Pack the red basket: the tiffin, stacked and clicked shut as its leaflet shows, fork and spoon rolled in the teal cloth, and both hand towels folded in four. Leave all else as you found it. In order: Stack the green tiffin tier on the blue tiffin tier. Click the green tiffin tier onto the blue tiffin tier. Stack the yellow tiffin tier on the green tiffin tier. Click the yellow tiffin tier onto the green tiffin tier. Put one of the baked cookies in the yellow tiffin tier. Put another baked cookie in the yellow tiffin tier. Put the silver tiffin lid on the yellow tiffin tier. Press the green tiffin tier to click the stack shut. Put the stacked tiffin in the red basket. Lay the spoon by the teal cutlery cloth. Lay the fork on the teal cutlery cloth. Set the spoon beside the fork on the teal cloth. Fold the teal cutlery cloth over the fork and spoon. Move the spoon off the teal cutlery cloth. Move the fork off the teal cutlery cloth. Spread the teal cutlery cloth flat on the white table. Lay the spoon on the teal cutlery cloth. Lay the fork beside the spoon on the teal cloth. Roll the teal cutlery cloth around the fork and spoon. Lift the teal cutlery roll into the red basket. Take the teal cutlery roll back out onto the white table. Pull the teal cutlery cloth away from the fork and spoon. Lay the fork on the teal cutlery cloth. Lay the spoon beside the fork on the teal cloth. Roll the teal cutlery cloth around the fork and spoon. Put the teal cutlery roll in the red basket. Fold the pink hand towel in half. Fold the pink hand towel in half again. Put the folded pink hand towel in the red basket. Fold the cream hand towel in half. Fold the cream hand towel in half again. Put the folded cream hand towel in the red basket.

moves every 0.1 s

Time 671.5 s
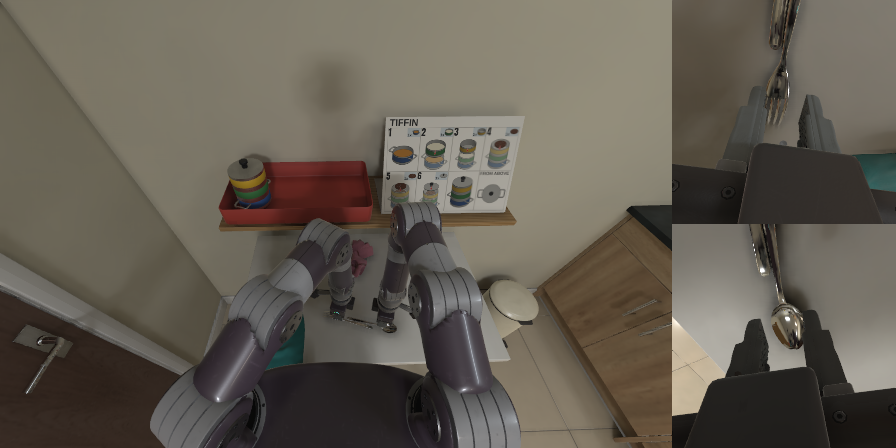C548 R542722336500600500522500597030e542595336 L506723342500600500474500404029e495599325 E500548

L499499499500500500500
hold
L500501500
L502504499
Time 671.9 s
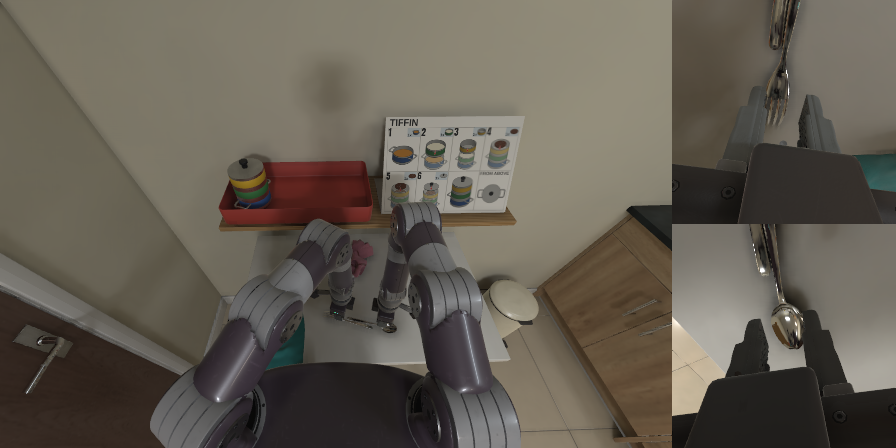C548 R542722336500600500522500597030e542595337 L506723342500600500474500404029e495599325 E500548

L503508499
L505512499
L505514500500501500500
L503515499
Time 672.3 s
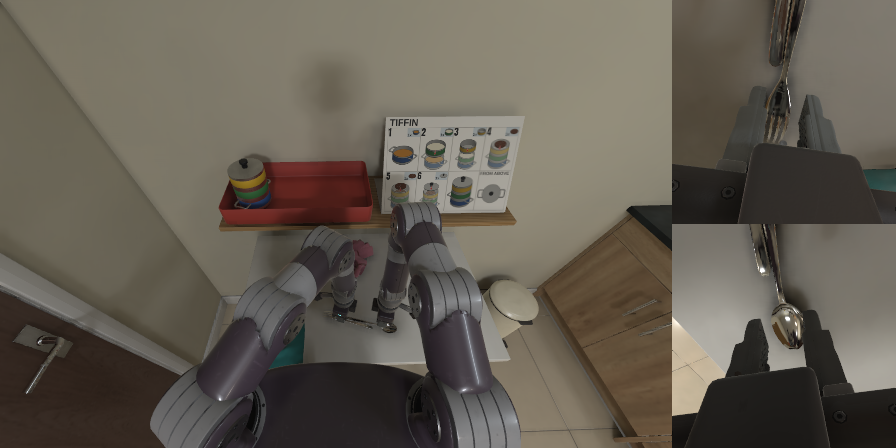C548 R542722336500600500522500597030e542595337 L508729342499600500473499404029e497605325 E500548

L500516499
L499516499
L499514499
L499510499
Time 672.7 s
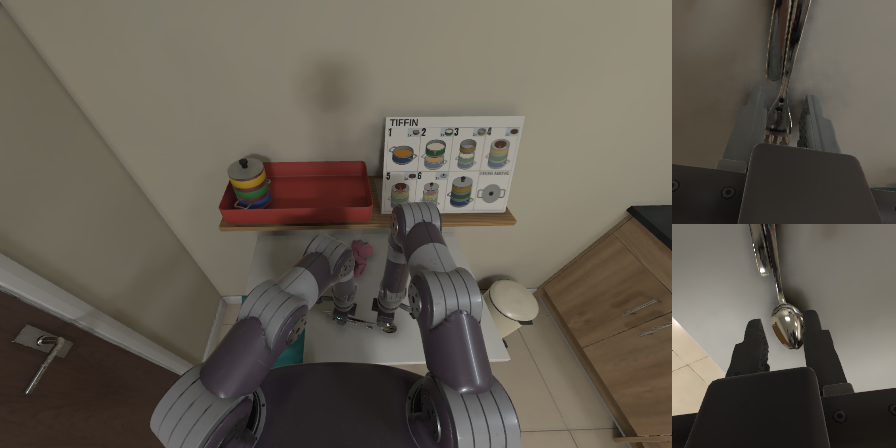C548 R542722336500600500522500597030e542595336 L508735342499600499473499404029e497611325 E500548

L500506499
hold
hold
L499499499
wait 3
L499499499
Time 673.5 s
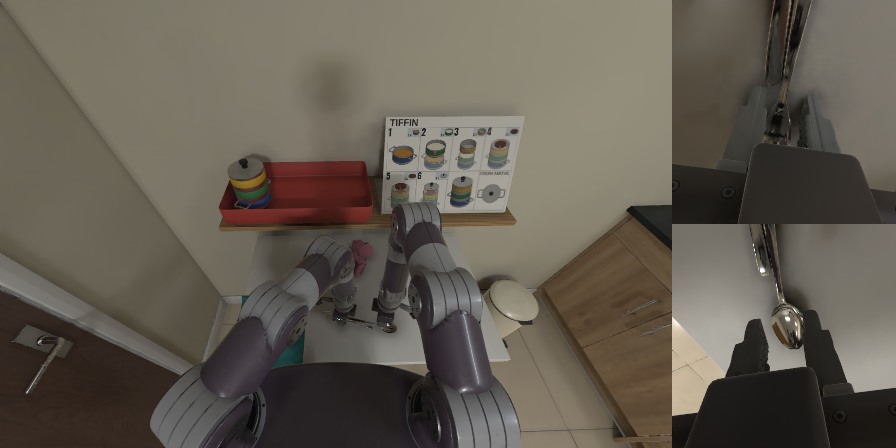C548 R542722336500600500522500597030e542595336 L508736342500600500473500404029e497613325 E500548

L498499499
hold
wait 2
L500500499
hold
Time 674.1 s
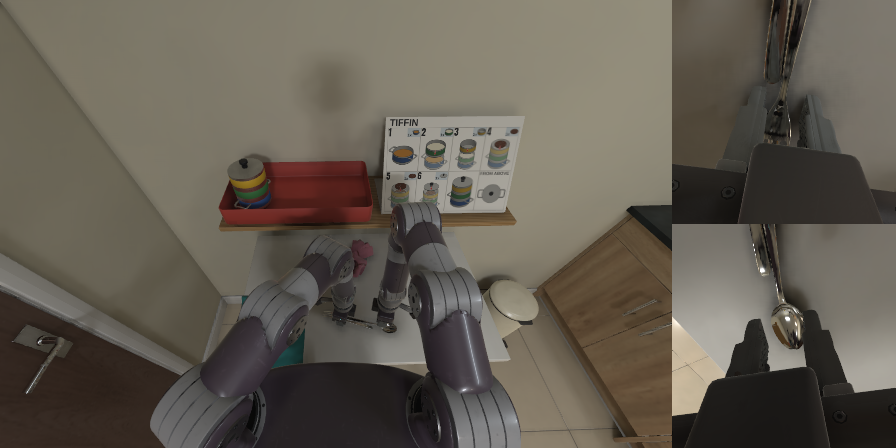C548 R542722336500600500522500597030e542595337 L508736342500600500473500404029e497613325 E500548

hold
hold
L499500499
hold
L499500499500500500485
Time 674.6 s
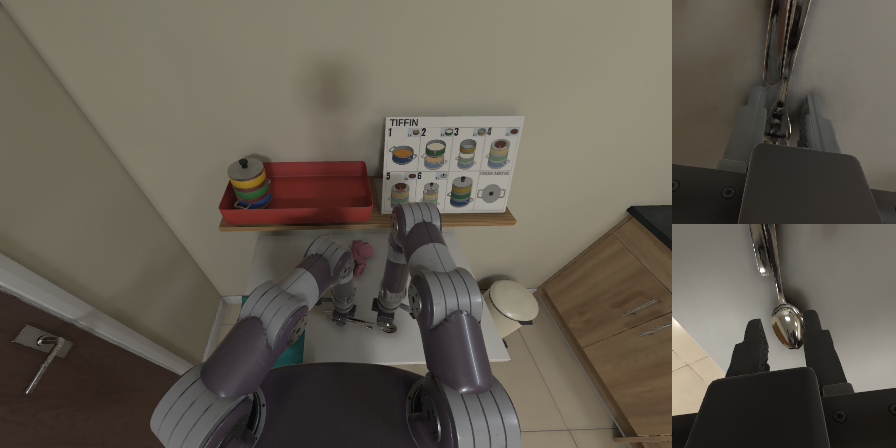C548 R542722336500600500522500597030e542595337 L508737342500600500473500404028e497613325 E500548

hold
hold
hold
L500500500
hold
hold
hold
L499500499
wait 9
L500500499
hold
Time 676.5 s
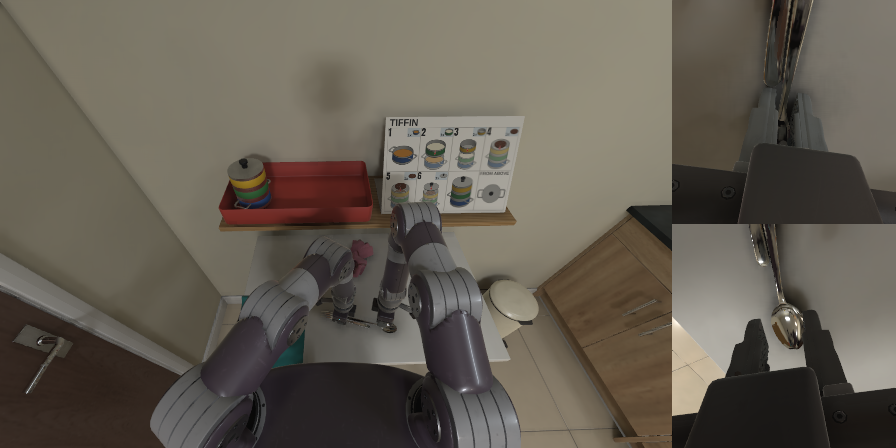C548 R542722336500600500522500597030e542595337 L508737342500600500473499404015e497614325 E500548

hold
hold
hold
L499500499
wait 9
L497499500
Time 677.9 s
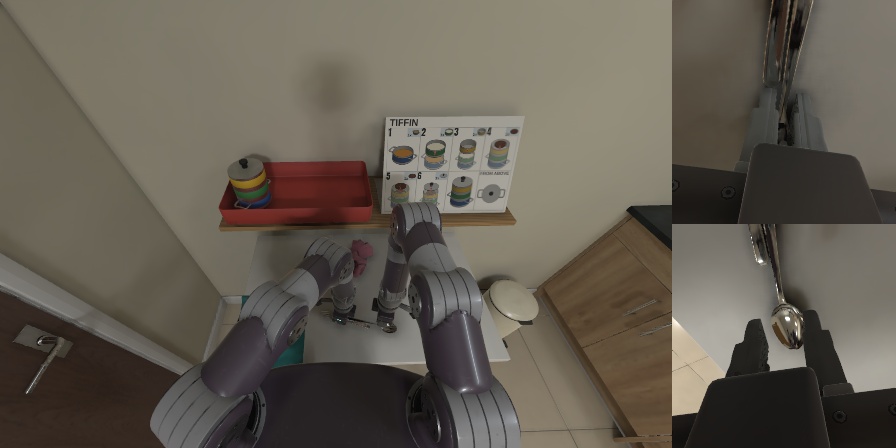C548 R542722336500600500522500597030e542595337 L508738342500600500473499404014e497614325 E500548

L494500501
L489500502
L486500503
L485500503
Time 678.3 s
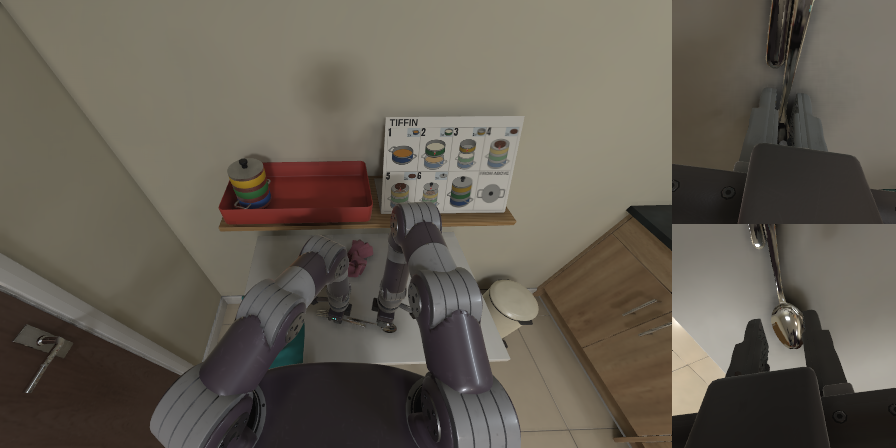C548 R542722336500600500522500597030e542595337 L503738344500600500473500404014e494614327 E500548

L486500503
L490500501
hold
L501500498
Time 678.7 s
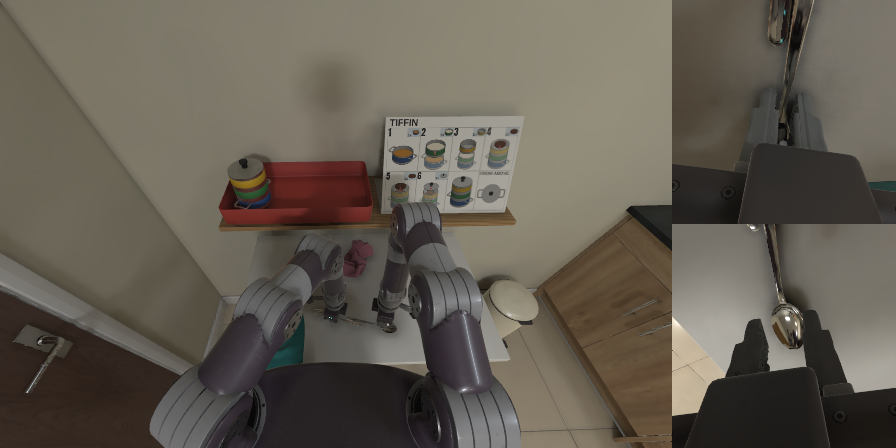C548 R542722336500600500522500597030e542595337 L500738344500600500473500404014e492614328 E500548

L507500497
L512500496
L514500495
L511500496
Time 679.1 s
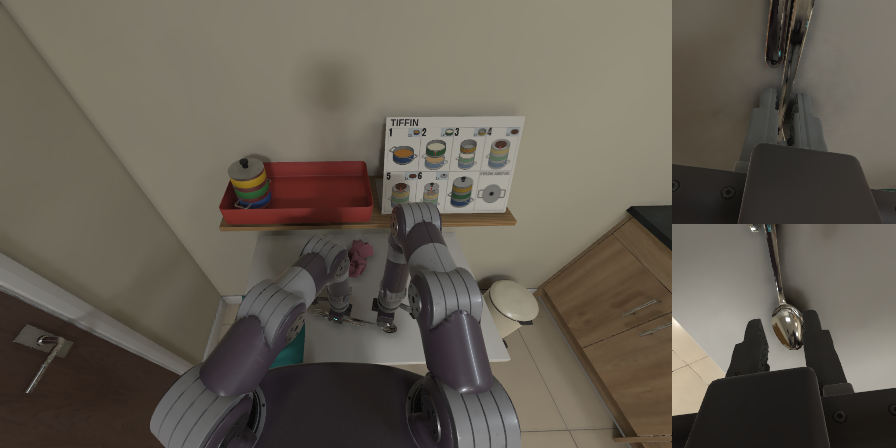C548 R542722336500600500522500597030e542595337 L505738343499600500473500404014e495614326 E500548

hold
hold
hold
hold
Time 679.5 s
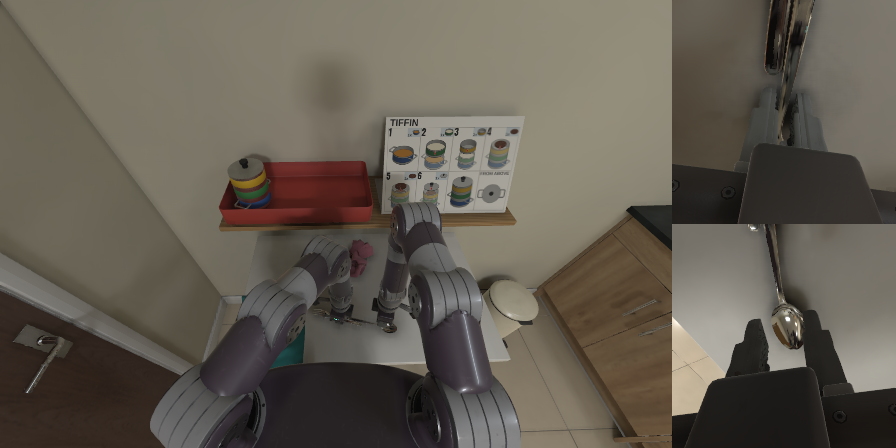C548 R542722336500600500522500597030e542595337 L506738343499600500473500404014e496614326 E500548

hold
L500499499500500500486
hold
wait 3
L500500500
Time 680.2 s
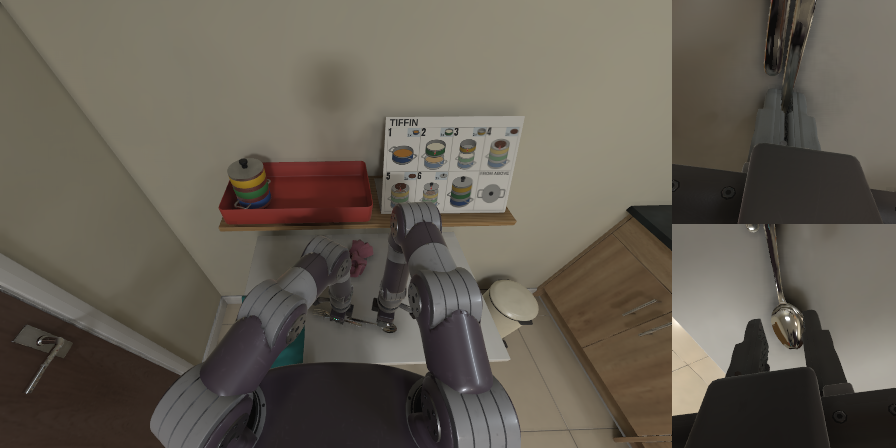C548 R542722336500600500522500597030e542595337 L505738343499600500473499404007e495614326 E500548

hold
hold
L499501499
L499500499
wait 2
R499499499 L499494499
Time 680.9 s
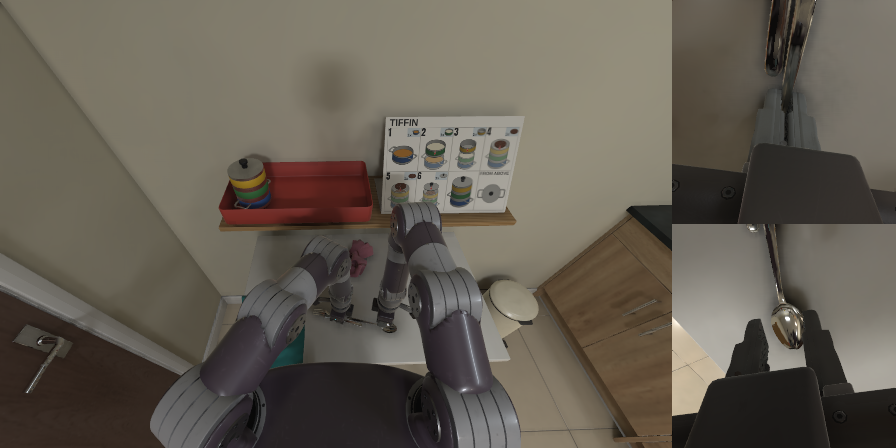C548 R542722336500600500522500597030e542595337 L506738343500600500473500404007e495614326 E500548

R498499499500501500497 L497487499
R497499500 L494481500
R497499500 L490478500500498500500
R497500500 L484478501500497500500
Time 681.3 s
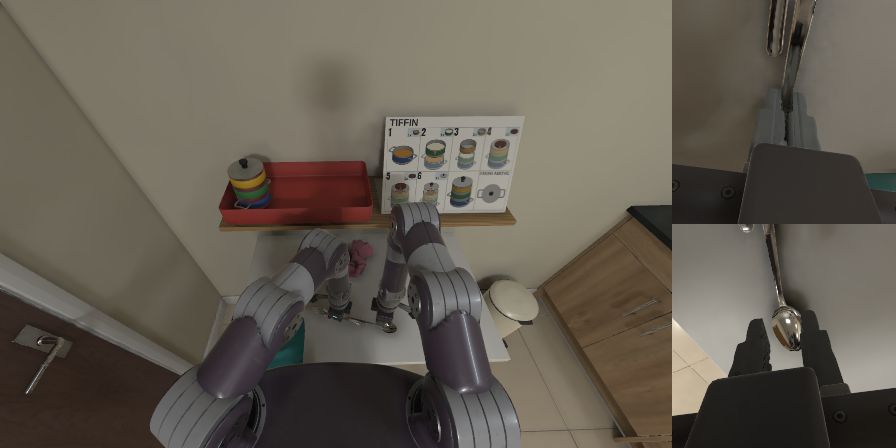C548 R541722336500600499523501597027e541595336 L503731343500600500474500403007e494607326 E500548

R496500500 L478480501500496500500
R496501500 L474484502500496500500
R496501500 L471488502500496500500
R496501499 L471492502500496500500
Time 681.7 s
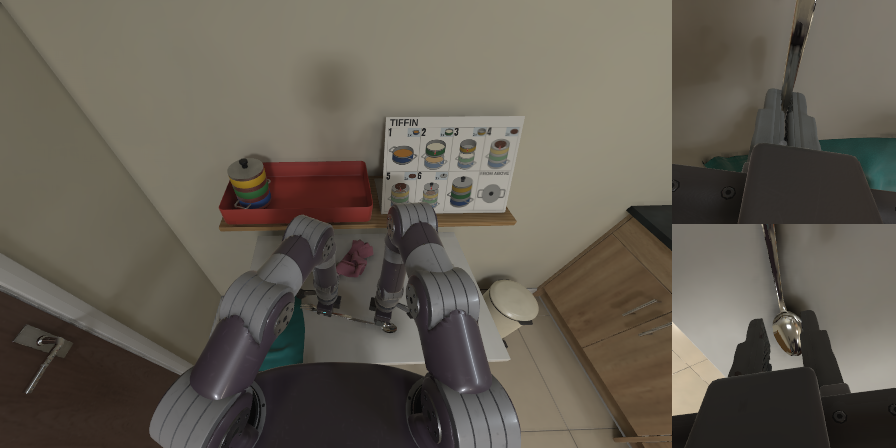C548 R540723336500600499523500597027e540596336 L493724344500600500479500402007e486600329 E500548

R496501499501500500497 L473495501500495500500
R495501500501500500497 L473497501500495500500
R493502501 L473498502500495500500
R492502501 L472499502500495501500
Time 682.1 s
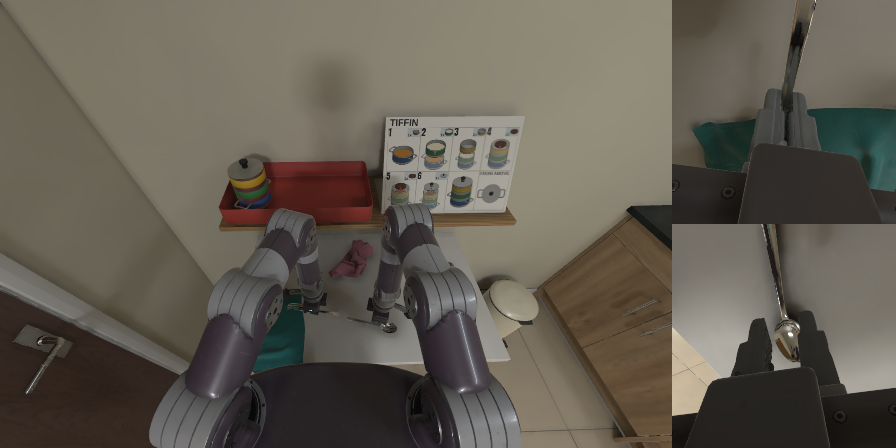C548 R538724337500600500523500597024e538597336 L483723345501600500485500401007e477598332 E500548

R492503501 L471499501500495501500
R492503501 L471498501500495500500
R491503500 L471498502500495500500
R492503500 L471499503500494500500
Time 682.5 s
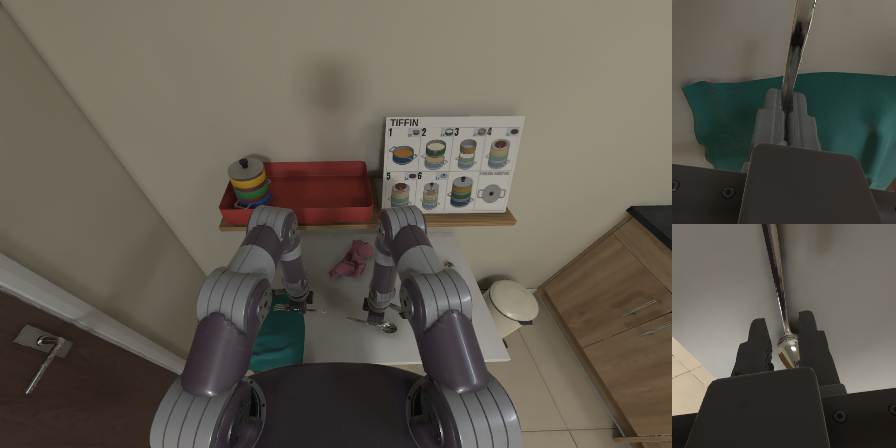C548 R535726337500600500523500597024e535599336 L469723346500600500494500400007e467597334 E500548

R492504501 L472499502500495500500
R493504501 L472499502500495500500
R494504501 L472499501500495500500
R495505500 L472501501500495500500
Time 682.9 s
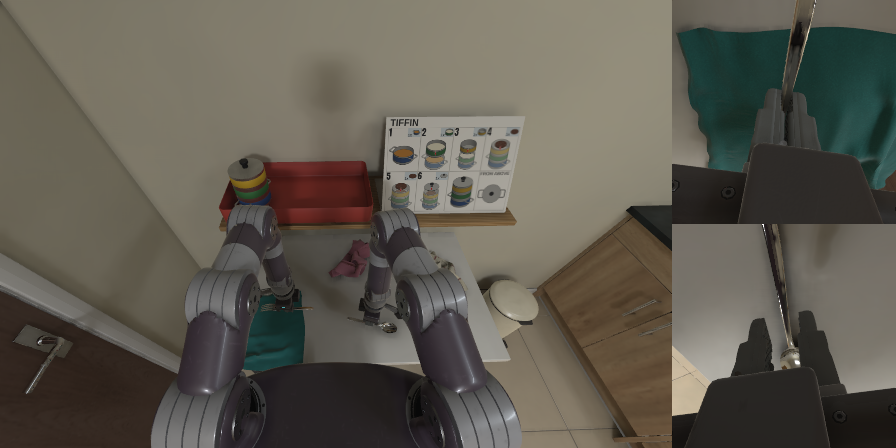C548 R532727338500600500523500597024e532600336 L457723346500600500501500400007e457597335 E500548

R495506500 L473503501500495500500
R495506500 L473505502500496500500
R496506501 L474506502500496500500
R497506501 L478506501500497500500
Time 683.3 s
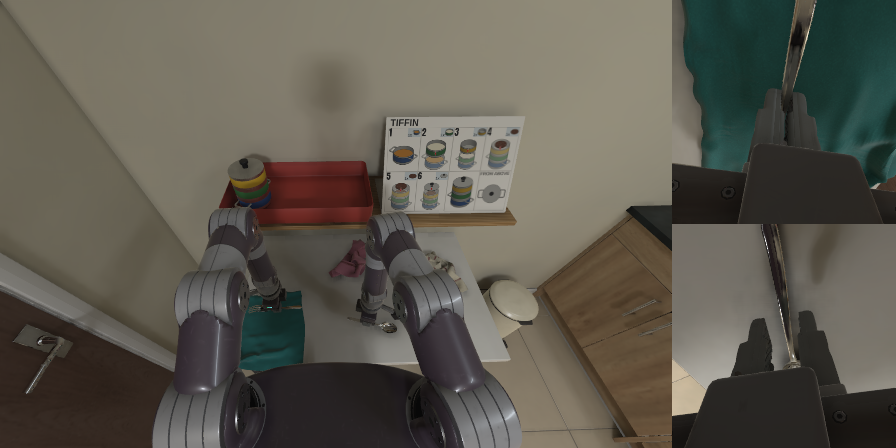C548 R530730338500600500523500597024e531603336 L446725347500600499508499400007e447600335 E500548

R498504500 L485504501501498500500
L492502499
L498500499500499500500
hold
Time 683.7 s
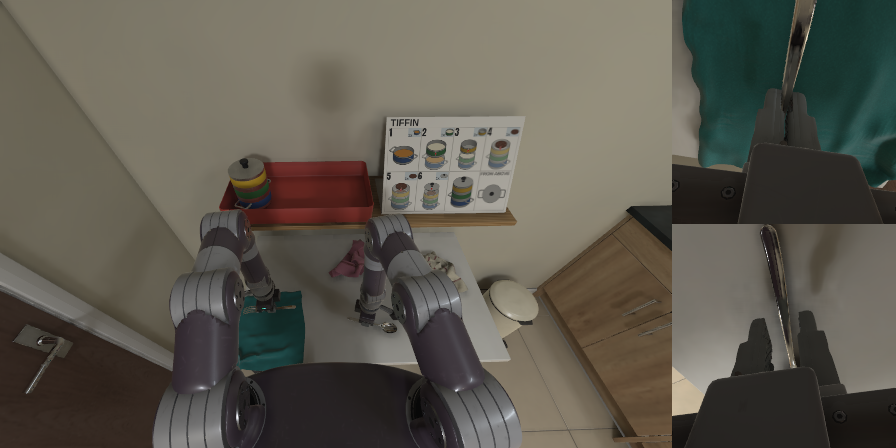C548 R529732339500600500523500597024e530605336 L442727347500600500510500400007e443601335 E500548

hold
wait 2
L501498499
L502498499
hold
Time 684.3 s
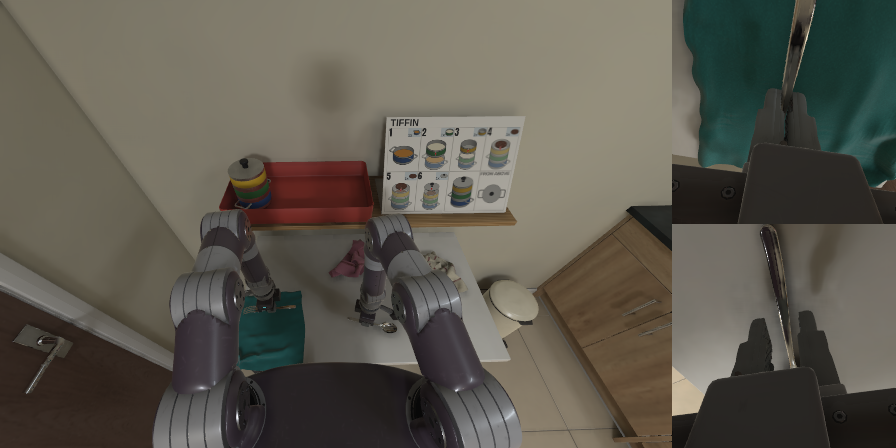C548 R529732339500600500523500597024e530605336 L442726348500600500510500401007e444601335 E500548

hold
hold
R500501499 L500502499
R500503499 L500505499
R501506499 L501509499
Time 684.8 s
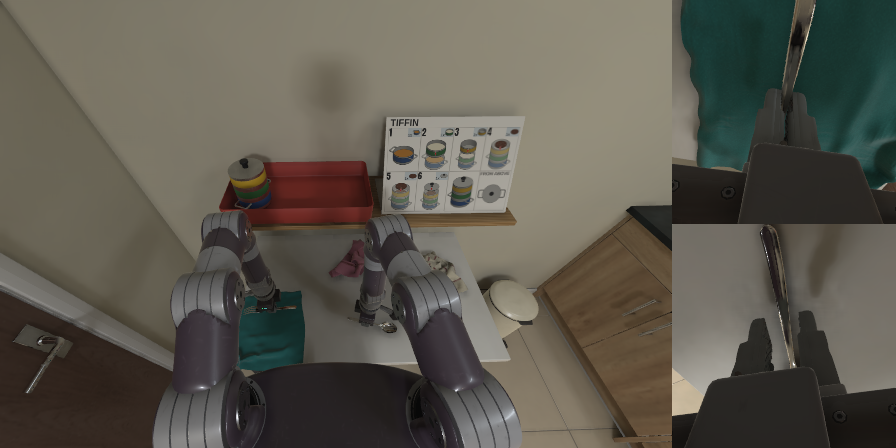C548 R529732339500600500523500597024e530605336 L442728348500600500510500401007e444602335 E500548

R501507499500501500497 L501512499
R501508499 L500513499501500501500
R500507500 L500512499
R500506500 L500509499
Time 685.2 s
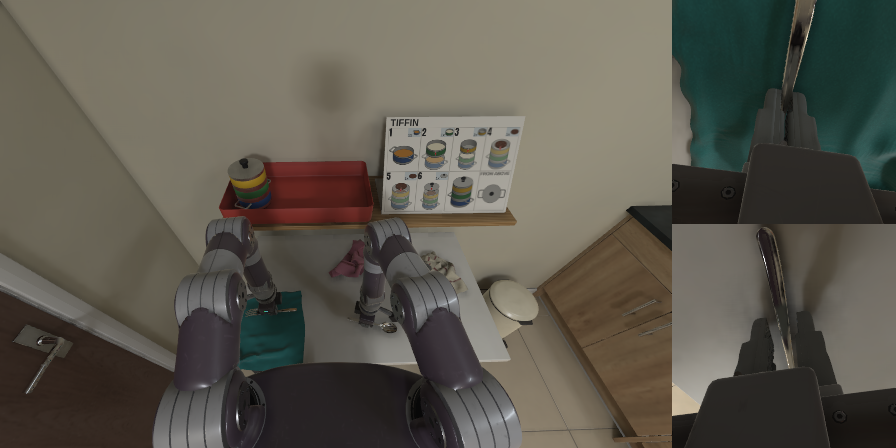C548 R529735339500600500524500597021e530609336 L442733347500600500510500401007e444608335 E500548

R500504499 L501507499
hold
R501500499 L500500500
hold
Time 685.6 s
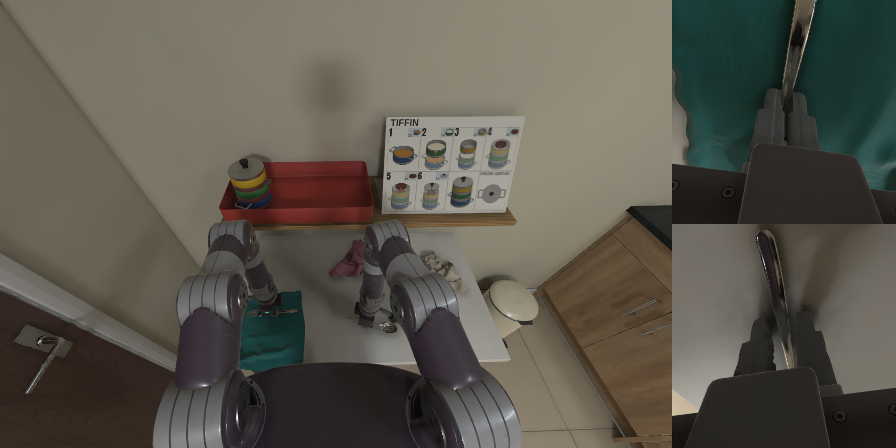C548 R529737339500600500524500597021e530610336 L442735348500600500510500401007e444610335 E500548

hold
hold
R500500499
hold
L501499499
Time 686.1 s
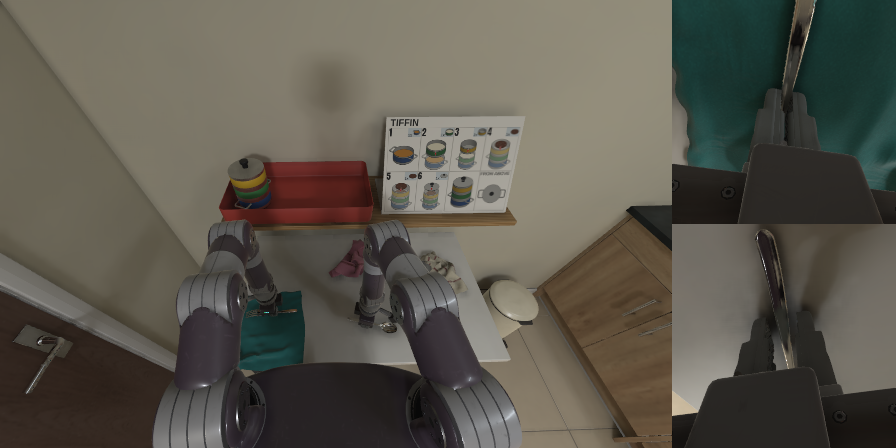C548 R529737339500600500524500597021e530610336 L442735348500600500510500401007e444610335 E500548

R500500499
hold
R501500499499500500479
hold
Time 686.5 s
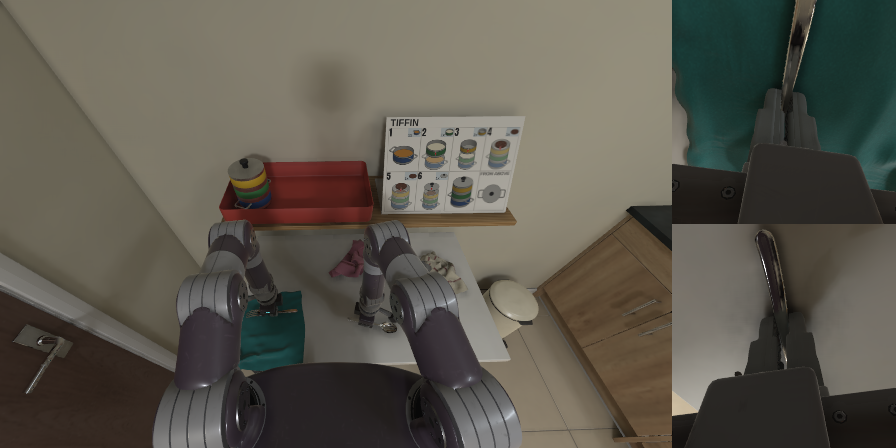C548 R529737339500600500524500597010e530611336 L442735348500600500510500401007e444610335 E500548

hold
hold
R500500499
hold
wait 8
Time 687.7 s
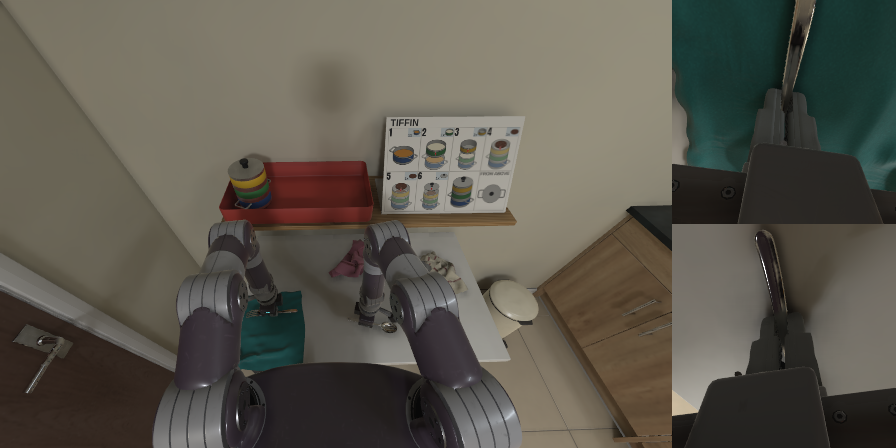C548 R529737339500600499524501597008e530611336 L442735348500600500510500401007e444610335 E500548

R501496500
R501492500501500500500
R501486500501499500500
R500482501501498500500
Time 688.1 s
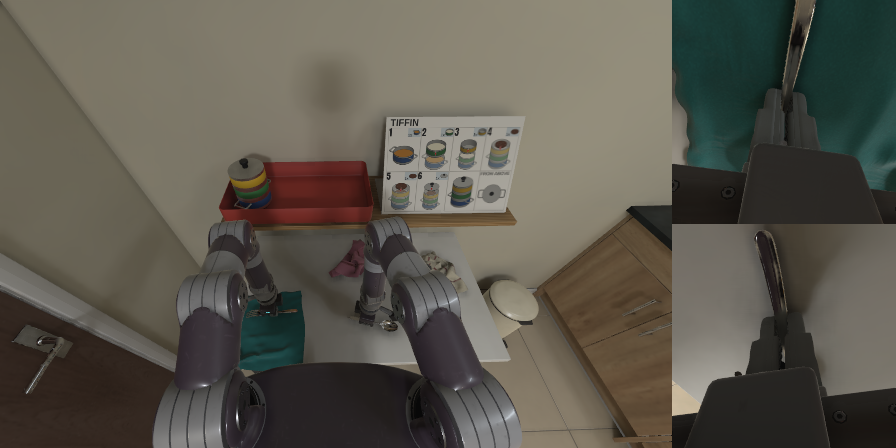C548 R529734339500600500523500597008e530608336 L442735348500600500510500401007e444610335 E500548

R499481502500496500500
R497481503500495500500
R495482504500495500500
R494483504500495500500
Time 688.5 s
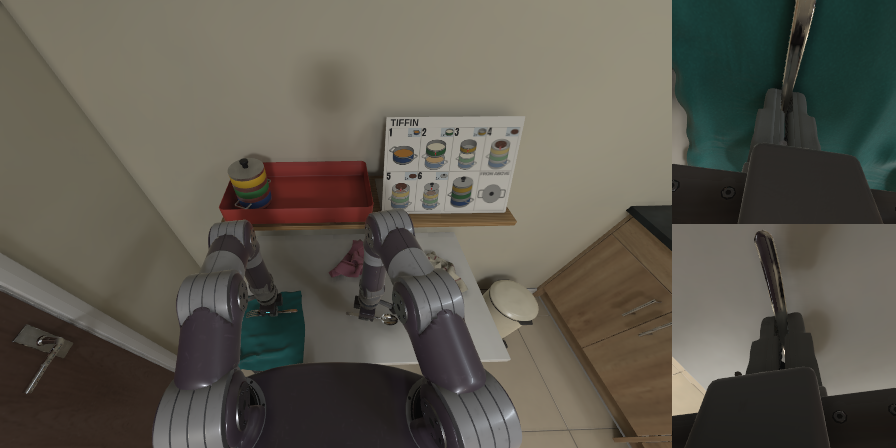C548 R528726341500600501517499599008e530600335 L442735348500600500510500401007e444610335 E500548

R494486504500495500500
R496489504500496500500
R498494502
hold
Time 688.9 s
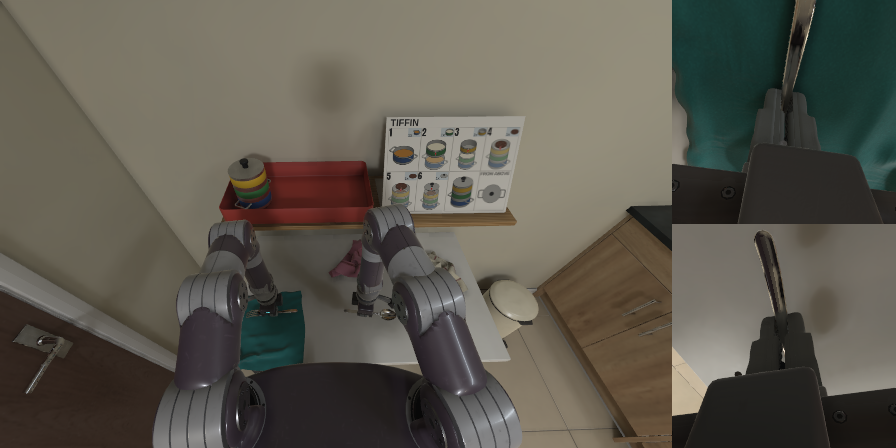C548 R526723342500600500512500599008e529596334 L442735348500600500510500401007e444610335 E500548

hold
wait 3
L500500499
L500501499
hold
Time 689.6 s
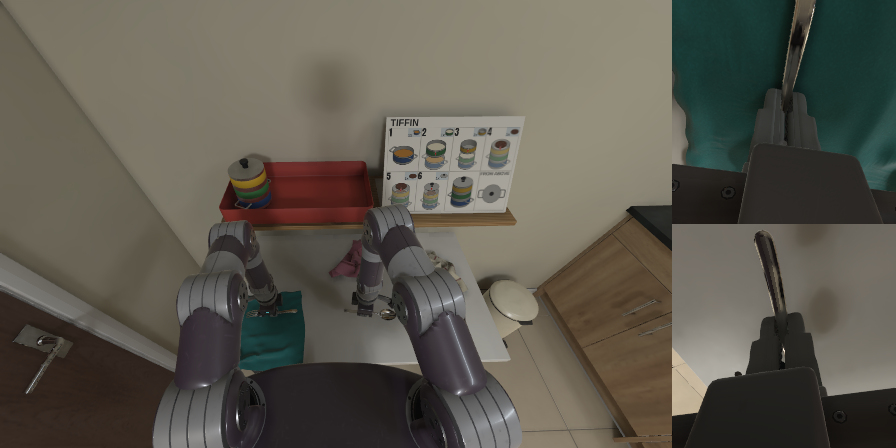C548 R526723342500600500512500599008e528596334 L442736348500600500510500401007e444610335 E500548

L501500499
L501500499
L504501500
L508501501
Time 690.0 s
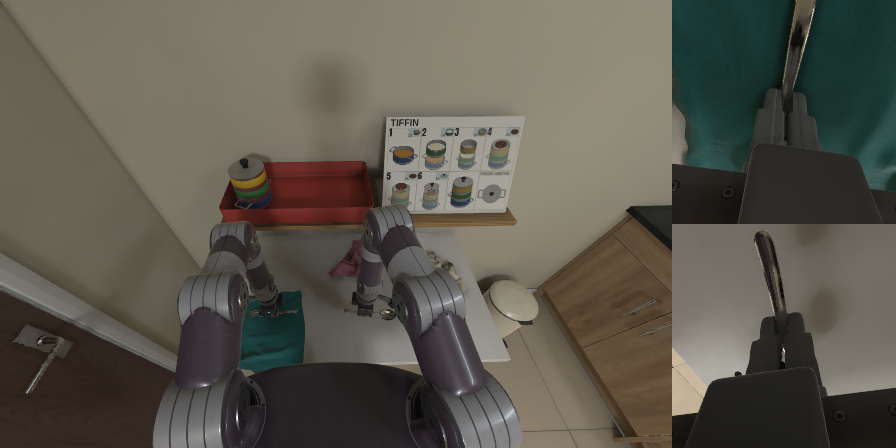C548 R526723342500600500512500599008e529596334 L443736348500600500510500401007e444611335 E500548

L514500502
L518500503
L520500503
L520500503
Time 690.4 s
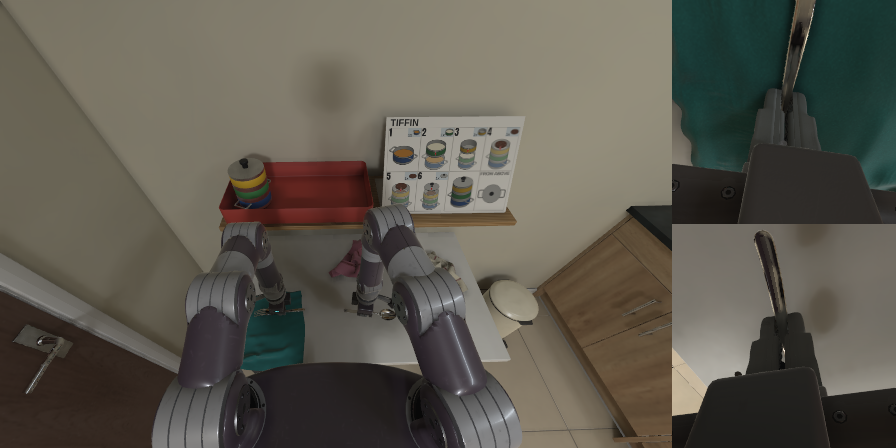C548 R526723342500600500512500599008e528596334 L450737350500600500510500401007e450612336 E500548

L520500503
L519501503
L519501504
L519500504
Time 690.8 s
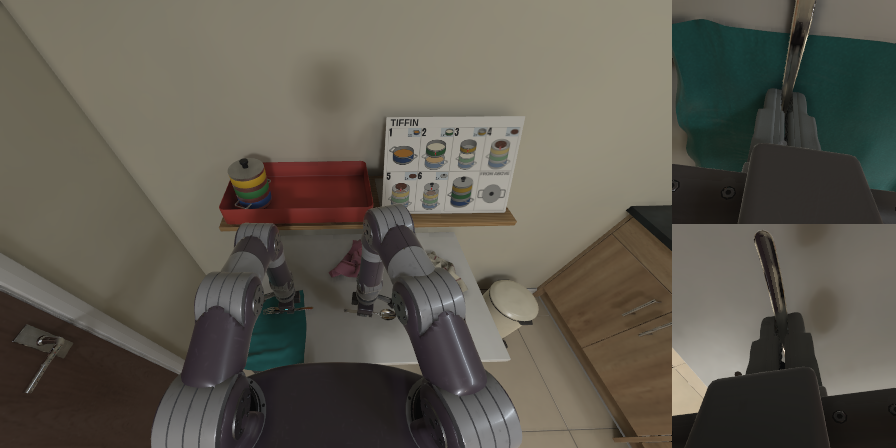C548 R526723342500600500512500599008e528596334 L458737352500600500510500401007e457613336 E500548

L520500503
L520501503
L520500503
L519500503
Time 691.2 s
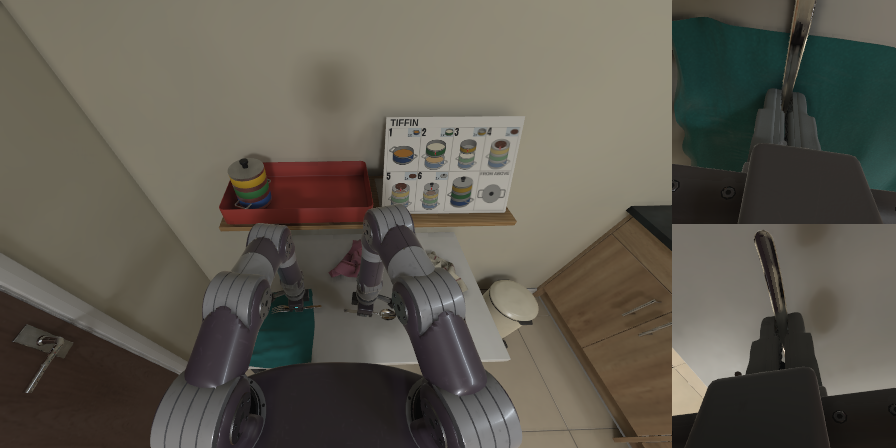C548 R526723342500600500512500599008e528596334 L467737353500600500510500401007e464613336 E500548

L515500503
L511501502
hold
L502500499
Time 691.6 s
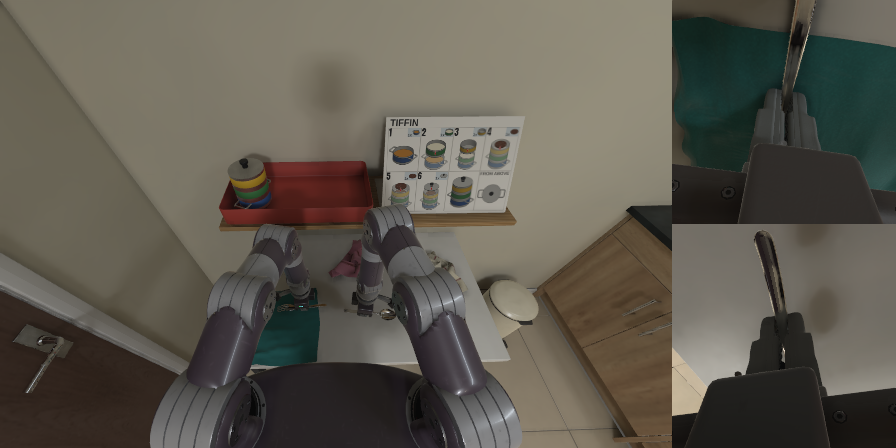C548 R526723342500600500512500599008e528596334 L470737355500600500510500401007e467614336 E500548

hold
hold
hold
L499495499
L498492499500499500500
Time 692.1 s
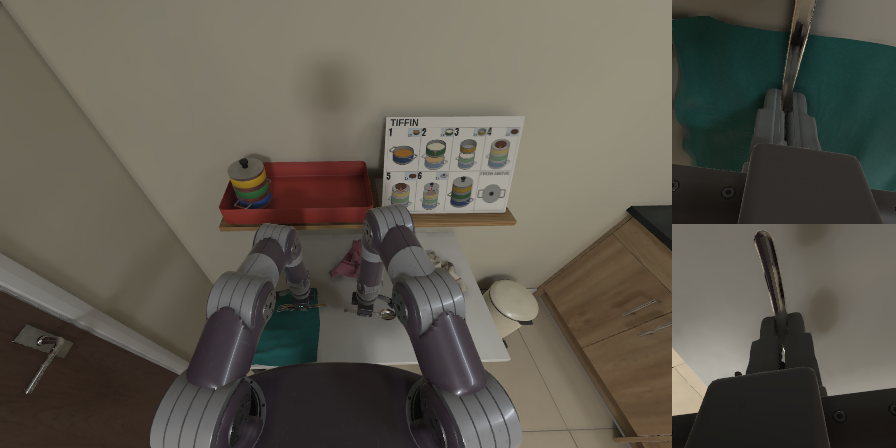C548 R526723342500600500512500599008e528596334 L470736354500600500510500401007e468613335 E500548

L495491499
L492493497499499500500
L487495497
L483497497
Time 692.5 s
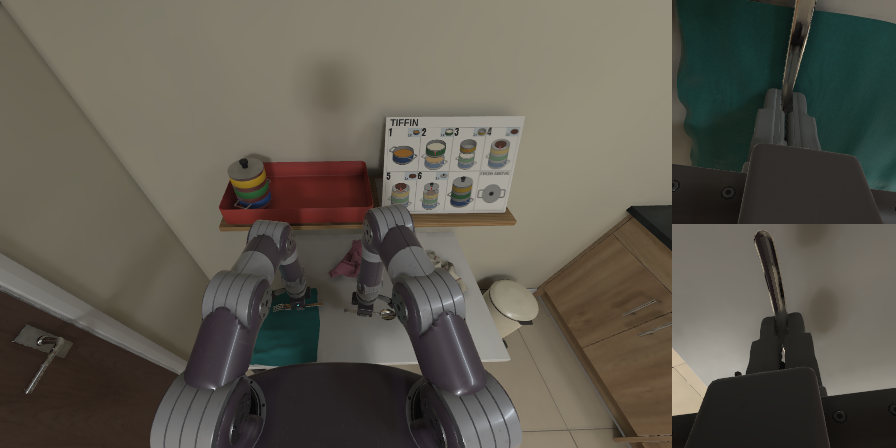C548 R526723342500600500512500599008e528596334 L466734354500600500511500401007e465610336 E500548

L481499497
L481499497
L482500497
L486501497
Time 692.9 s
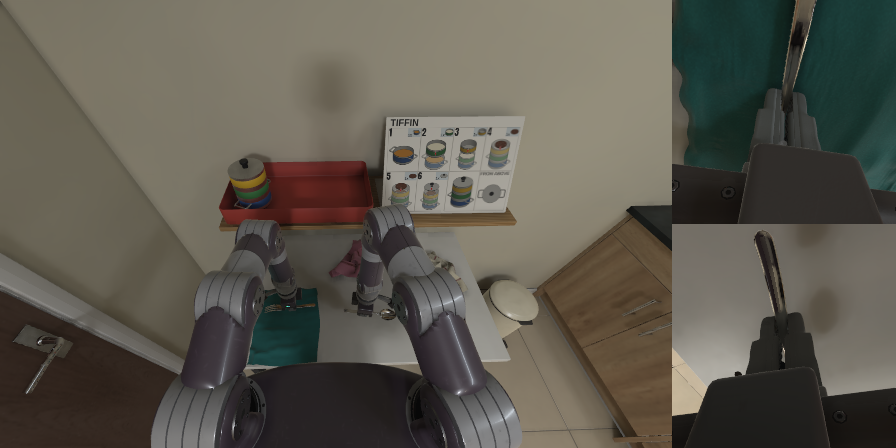C548 R526723342500600500512500599008e528596334 L459734353500600500511500401007e458610336 E500548

L491505497
L494507498
hold
hold
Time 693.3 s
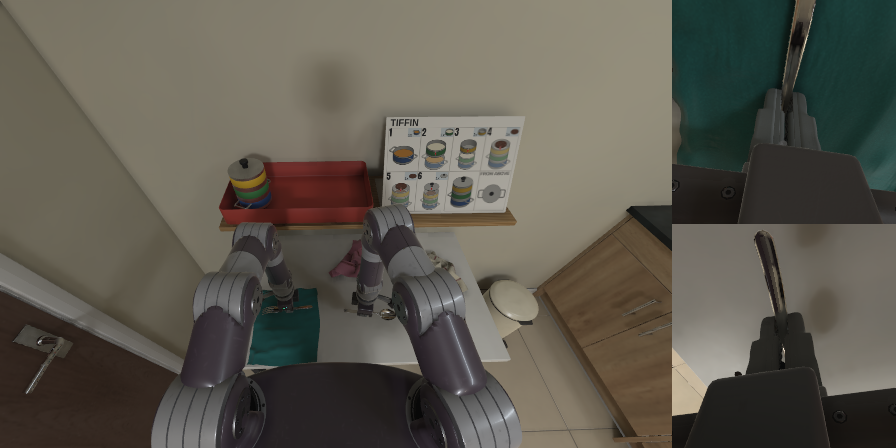C548 R526723342500600500512500599008e528596334 L456737352500600499512499401007e456612336 E500548

hold
L501499499
L501499499500500500510
L500499499500500500505
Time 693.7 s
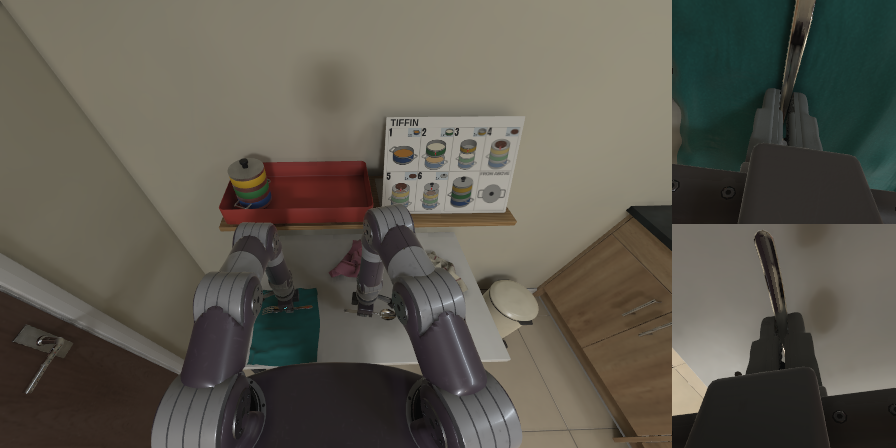C548 R526723342500600500512500599008e528596334 L456737352500600499511499401016e456612336 E500548

hold
hold
L500499499500500500506
hold
